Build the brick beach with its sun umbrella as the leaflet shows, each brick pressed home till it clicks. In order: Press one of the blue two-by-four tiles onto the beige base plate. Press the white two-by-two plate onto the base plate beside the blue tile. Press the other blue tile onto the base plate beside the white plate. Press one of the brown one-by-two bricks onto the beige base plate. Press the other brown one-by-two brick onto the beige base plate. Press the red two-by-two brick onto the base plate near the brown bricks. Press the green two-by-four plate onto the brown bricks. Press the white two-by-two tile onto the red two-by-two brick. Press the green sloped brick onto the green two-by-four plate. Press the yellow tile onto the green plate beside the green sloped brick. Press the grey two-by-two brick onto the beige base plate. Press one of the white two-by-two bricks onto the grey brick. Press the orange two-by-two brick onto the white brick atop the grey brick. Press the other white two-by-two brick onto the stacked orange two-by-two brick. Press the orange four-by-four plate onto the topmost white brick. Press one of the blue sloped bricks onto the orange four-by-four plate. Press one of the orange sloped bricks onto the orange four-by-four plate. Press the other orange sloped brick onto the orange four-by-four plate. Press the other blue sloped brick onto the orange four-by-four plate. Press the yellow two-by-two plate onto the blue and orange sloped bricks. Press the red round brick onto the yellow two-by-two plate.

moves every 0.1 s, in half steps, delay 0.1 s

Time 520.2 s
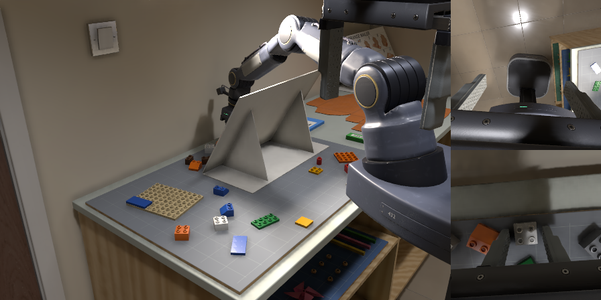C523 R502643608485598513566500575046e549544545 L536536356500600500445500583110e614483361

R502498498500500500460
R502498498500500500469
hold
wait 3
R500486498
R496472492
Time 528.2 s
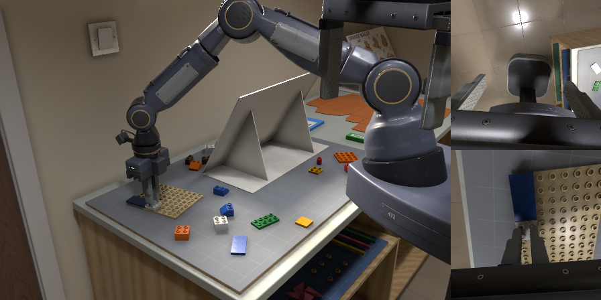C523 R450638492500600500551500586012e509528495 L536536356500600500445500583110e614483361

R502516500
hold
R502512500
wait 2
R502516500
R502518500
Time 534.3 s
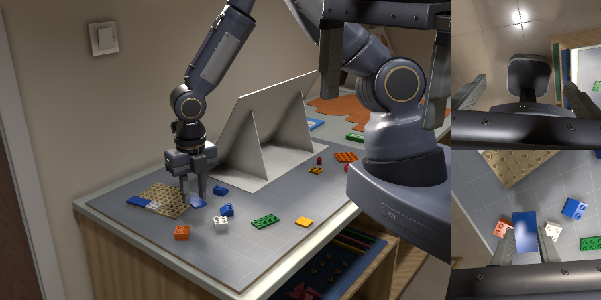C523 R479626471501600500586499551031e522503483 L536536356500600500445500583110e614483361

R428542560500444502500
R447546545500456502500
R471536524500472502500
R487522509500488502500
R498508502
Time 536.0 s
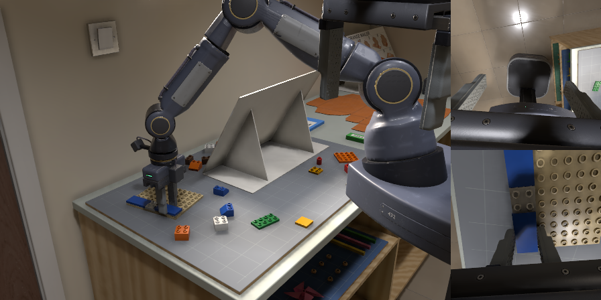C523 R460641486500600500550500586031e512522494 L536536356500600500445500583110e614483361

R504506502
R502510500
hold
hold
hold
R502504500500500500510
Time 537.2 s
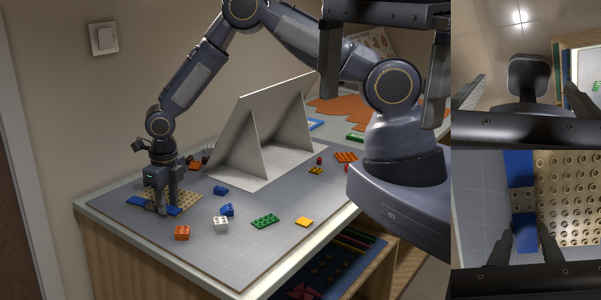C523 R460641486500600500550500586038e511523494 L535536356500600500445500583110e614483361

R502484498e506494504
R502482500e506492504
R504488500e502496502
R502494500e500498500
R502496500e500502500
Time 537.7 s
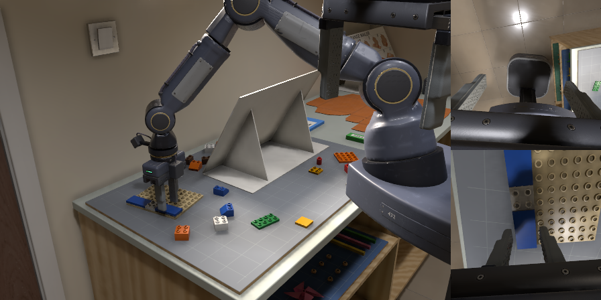C523 R461638486500600500550500587038e513521495 L536536356500600500445500583110e614483361

Re500502500
R502498500500500500497
R502502500
R502506498
hold
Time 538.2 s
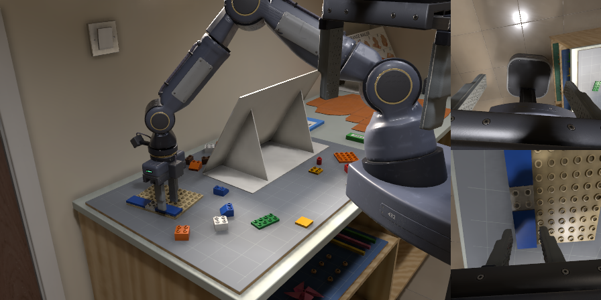C523 R461638487500600500550500587038e513521495 L536536356500600500445500583110e614483361

hold
R504498500500500500477
hold
R502498500
hold
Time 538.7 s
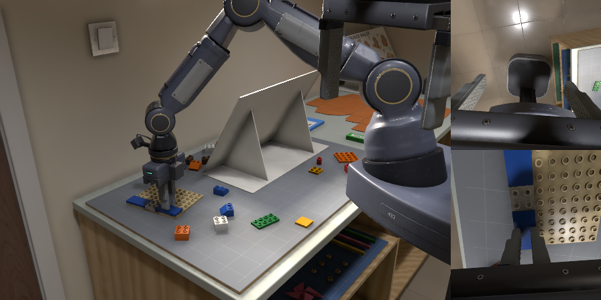C523 R461639487500600500550500586012e512522495 L536536356500600500445500583110e614483361

hold
R502504500
R502512500
R504518500
R504520498
R504522498
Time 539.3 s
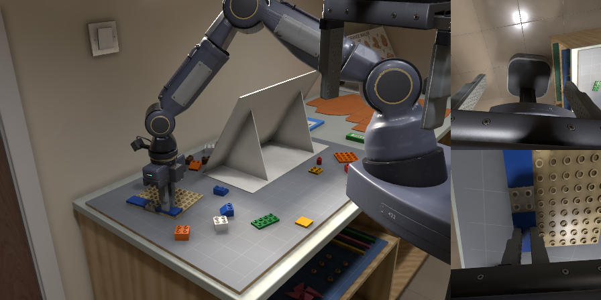C523 R460640487500600500550500586012e512523495 L536536356500600500445500583110e614483361

hold
hold
R504516500500500500500
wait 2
R504520500
R504522500
hold
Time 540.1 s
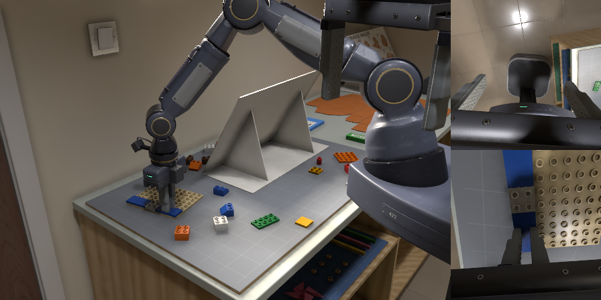C523 R460641487500600500550500586012e511523495 L536536355500600500445500583110e614483361

hold
R504512500
R504500500
R504476500
R504452504500500500534
R505448520500498500500
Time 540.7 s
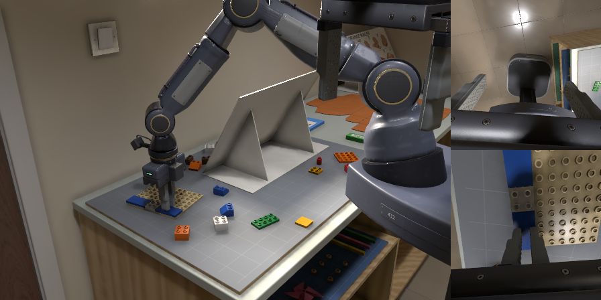C523 R460638487500600500550500586012e512522495 L535536356500600500445500583110e614483361

R506464542500496500500
R508482571500496500500
R511494593500494500500
R512498605500492500500
R512498611500492502500
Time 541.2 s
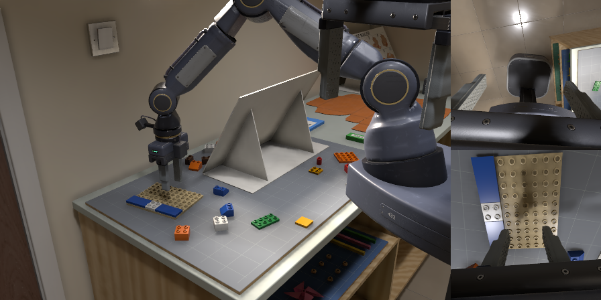C523 R462632504501600500546500589046e518518502 L536536356500600500445500583110e614483361

R512498609500492502500e521520555
R512498611500492500500e519524553
R512498611500492500500e517528547
R512498611502492500500e515532545
R512498607502492500500
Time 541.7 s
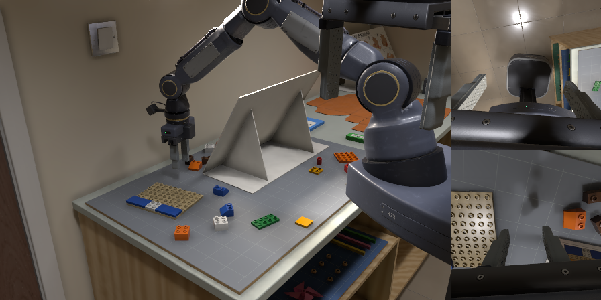C523 R465632533500600499540500592046e523523516 L536536356500600500445500583110e614483361

R514498609500492500500
R511502595500494500500
R510506577502496502500
R507510547
R505510524500498500500
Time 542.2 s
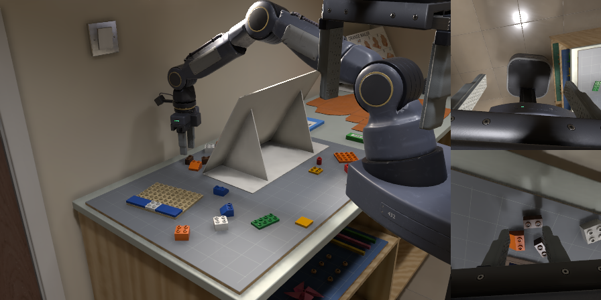C523 R467633560500600500534500594046e526534526 L536536356500600500445500583110e614483361

R501506510
hold
hold
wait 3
R502498498
hold
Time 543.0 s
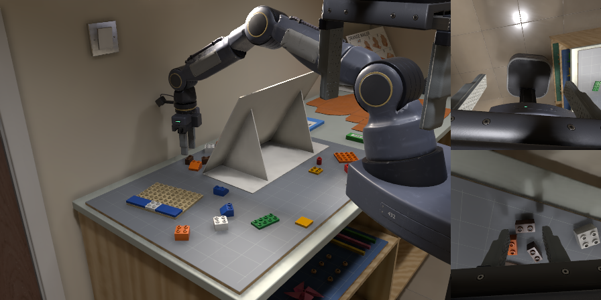C523 R468634563500600500533500594046e526537527 L536536356500600500445500583110e614483361

R502498498
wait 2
R504508498
R504520498
R504530498
R502534500
R502524500
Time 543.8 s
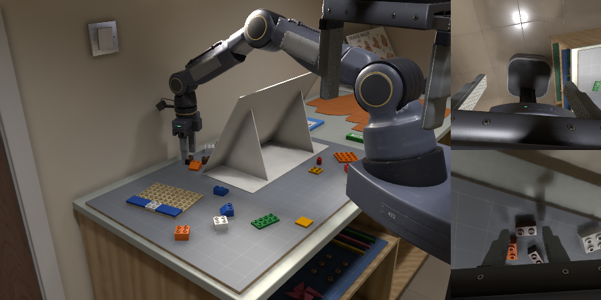C523 R468638562500600500533500594046e526539528 L536536356500600500445500583110e614483361

R502510498
R502500500
hold
R504498500500500500460
R502498500500500500460
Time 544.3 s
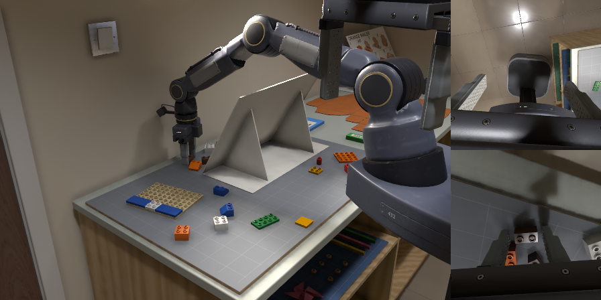C523 R468642562500600500533500594046e525542528 L536536356500600500445500583110e614483361

R502498500500500500460
R502498498500500500464
hold
hold
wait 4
R502486500
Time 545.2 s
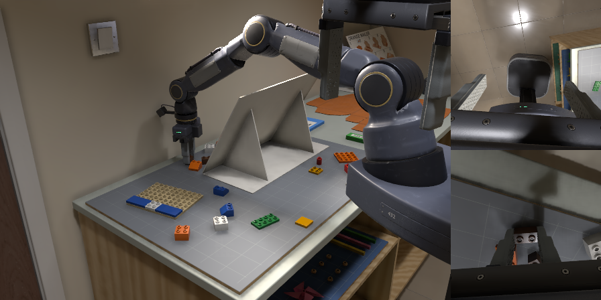C523 R468643562501600500533500594030e525542528 L536536356500600500445500583110e614483361

R502472496
R501454484500502502500
R498442466
R494448440500504500500
R489462413500508498500
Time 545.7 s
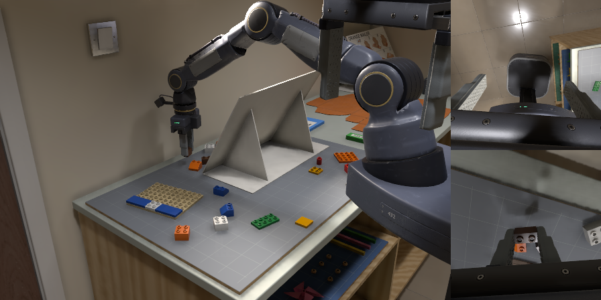C523 R467632557500600500535500594030e526534526 L536536356500600500445500583110e614483361

R486482395500510500500
R484494391500510500500
R485496387500510500500
R483498383500510500500e480480457
R484506389500510500500
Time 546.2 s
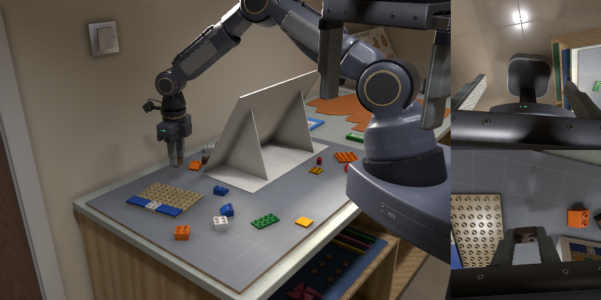C523 R462629530500600500542500591030e522522514 L536536356500600500445500583110e614483361

R484516389498510500500
R489526409498508500500
R492534431500506500500
R496528460
R499520482
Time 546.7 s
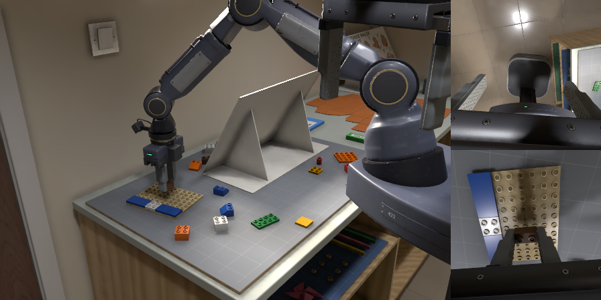C523 R458636503501600500550500587030e515522503 L536536356500600500445500583110e614483361

R502508496
hold
hold
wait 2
R502506498500502500500
R502512498
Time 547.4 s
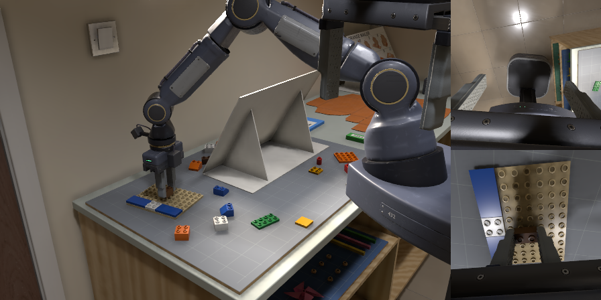C523 R458638502500600500550500587030e514524502 L536536356500600500445500583110e614483361

R500510502
R500502504500500502500
R500502502
R500502500
R502502498
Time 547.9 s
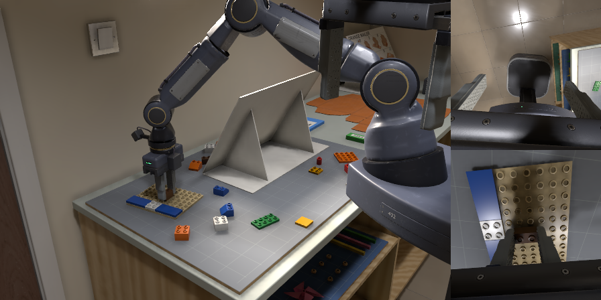C523 R458640502500600500551500586030e513526502 L536536356500600500445500583110e614483361

R504502496
R504504498
R502506500
R502510500
R502512500
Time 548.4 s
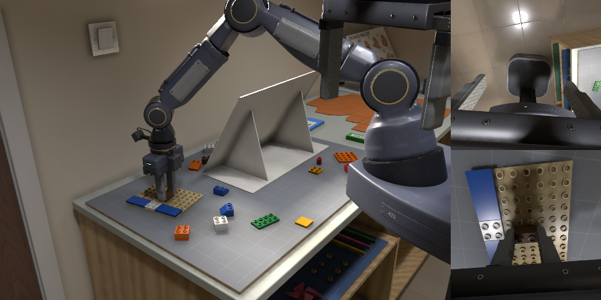C523 R458640502500600500551500586030e513526502 L536536356500600500445500583110e614483361

hold
hold
hold
hold
R502504500500500500510
R504500500500500500508
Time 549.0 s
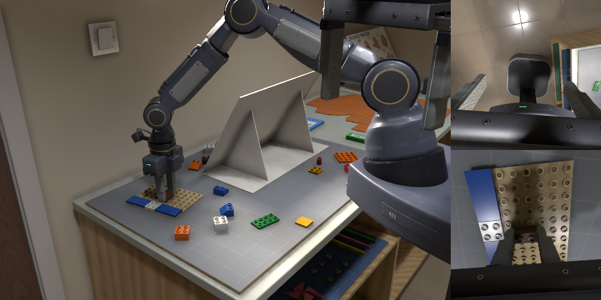C523 R458641502500600500551500586030e513526502 L536536356500600500445500583110e614483361

R504498500
hold
hold
R502496498
R502486498
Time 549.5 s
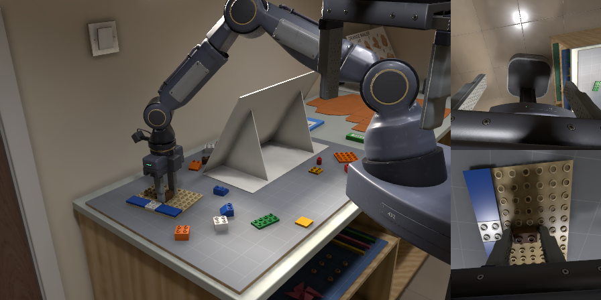C523 R458641502500600500551500586038e513526502 L536536356500600500445500583110e614483361

R502474500
R502458500
R504448504500498500492
R513456521500492500500
R520470543500486500500
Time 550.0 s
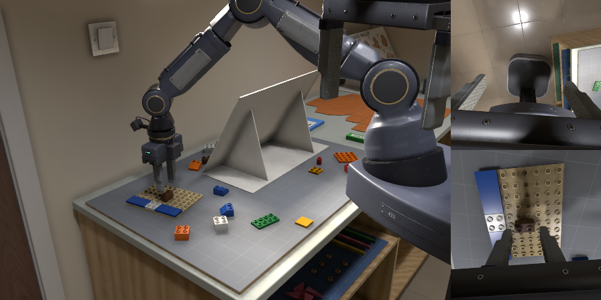C523 R458633502500600500550500587038e516521502 L536536356500600500445500583110e614483361

R528486570500480500500
R537494588500472500500
R542498599500468500500
R544498603500468500500e539506558
R544498603500468502500
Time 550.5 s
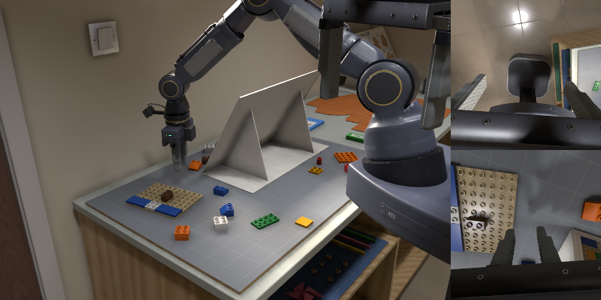C523 R467629525500600500527500596030e523518512 L536536356500600500445500583110e614483361

R544498605500466502500
R542498601500466500500
R542502599500468500500
R537512582500474500500
R530520566502480500500
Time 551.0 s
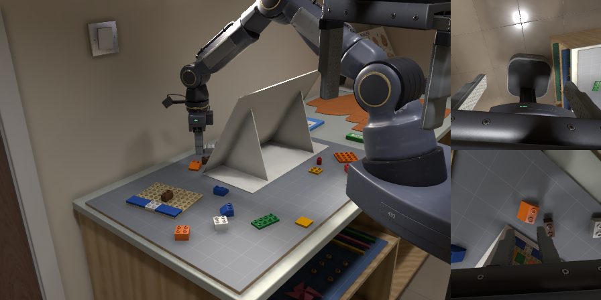C523 R478630553500600499497501600030e534522526 L536536356500600500445500583110e614483361

R518520539502488500500
R509516521500494500500
R504506506500498500500
hold
hold
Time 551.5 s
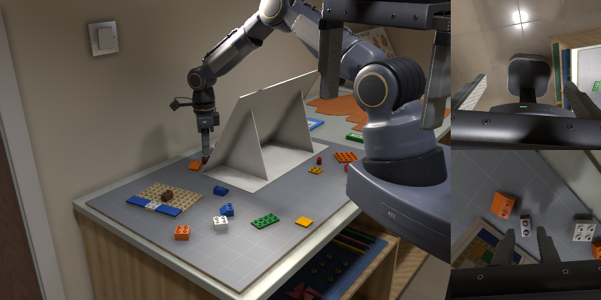C523 R481634561500600500489500599030e536527531 L536536356500600500445500583110e614483361

R502498498
R502500498
R504510498
R504520498500498500500
R502530500
R502534500
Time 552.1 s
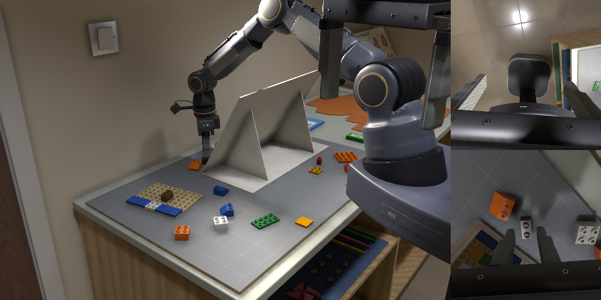C523 R482638560500600500488500599030e535528531 L536536356500600500445500583110e614483361

R502524500
R502510500
R502502500
hold
hold
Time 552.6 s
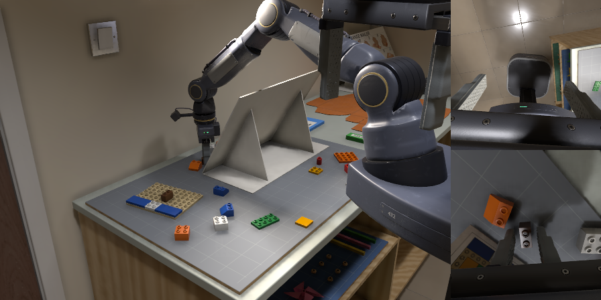C523 R482643561500600500488500599030e534532532 L536536356500600500445500583110e614483361

R502496500500500500470
hold
R502498498
hold
hold
hold
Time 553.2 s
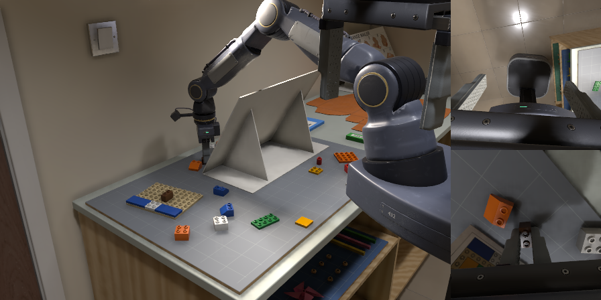C523 R481642561500600500488500599014e534532532 L536536356500600500445500583110e614483361

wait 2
R504486500
R502470500
R502448500
R502436494
R499436480500492502500
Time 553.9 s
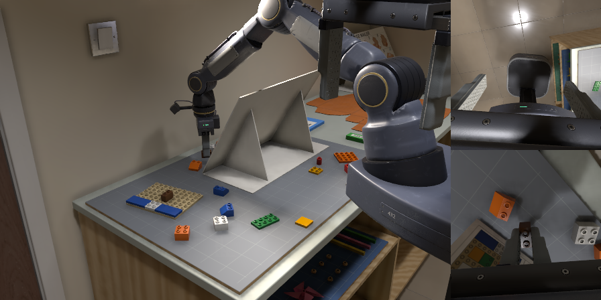C523 R482635561500600500488500599014e535528531 L536536356500600500445500583110e614483361

R494446460500482500500
R486466429500472500500e503466478
R482486403500462500500
R479496385500454500500
R479498381500452500500
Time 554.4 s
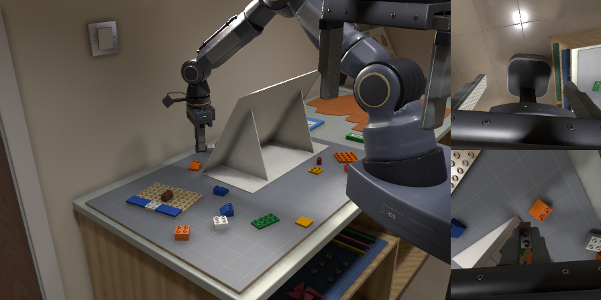C523 R478625543500600500464500593014e536517525 L536536356500600500445500583110e614483361

R479500379500450500500
R477502380500450500500
R477516380500452500500
R479530387498454500500
R483540405498460500500
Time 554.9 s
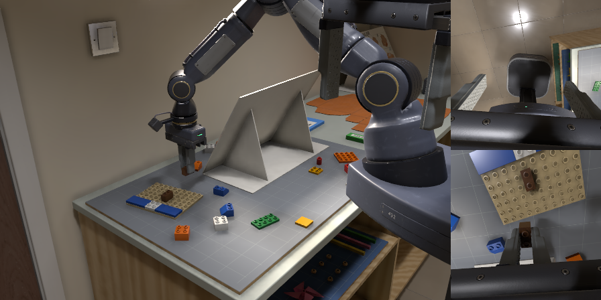C523 R471627512500600501428500570014e529515516 L536536356500600500445500583110e614483361

R488546425500470502500e463536484
R495538456500482502500
R499522482
R502508494500498500500
R502500498
